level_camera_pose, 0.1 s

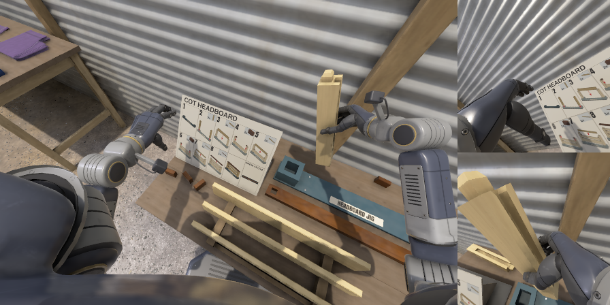R 316 442 399, -53 79 30, 49 0 87, 43, tips 15 16 124, 22 74 125, 5 74 125, -12 75 122, -28 68 109. L -193 446 379, 14 83 55, -21 56 -80, 96, tips 15 12 123, 21 -106 124, 4 -106 125, -13 -107 122, -28 -104 102. Base. Camera 1449, 0 83 55, 100 0 0
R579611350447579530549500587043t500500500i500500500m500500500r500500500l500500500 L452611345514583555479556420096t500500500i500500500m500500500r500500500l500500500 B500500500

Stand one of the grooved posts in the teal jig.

R574608347436568535549500587028t504555474i498470490m500480493r500492499l500499500 L452612345514582555479557420096
